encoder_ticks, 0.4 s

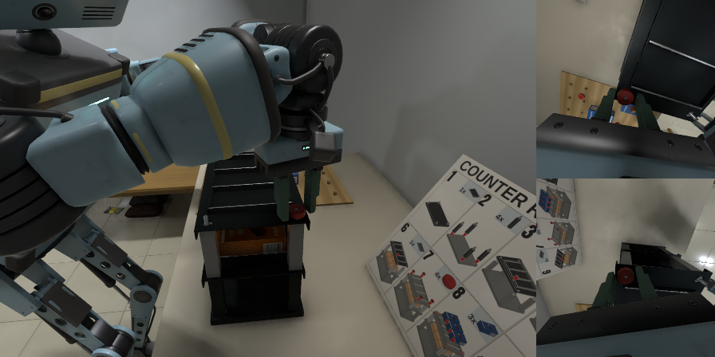R joints 121 30 -78 67 89 -105 99, 615 -232 1062, 0 0 -100, -88 -48 0, 35. L joints 125 4 -85 61 96 -100 -17, 575 8 1062, 0 1 -100, -96 -27 -1, 35. Torso joints 421. Base. Camera 602 -588 1307, -7 87 -48, 100 7 -2
3421,2385,1157,2810,3060,855,3178,35,3474,2096,1075,2744,3142,915,1857,35,421,0,0,2048

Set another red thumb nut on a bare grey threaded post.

3459,2368,1145,2787,3083,838,3133,35,3487,2094,1082,2736,3148,902,1853,35,421,0,0,2048
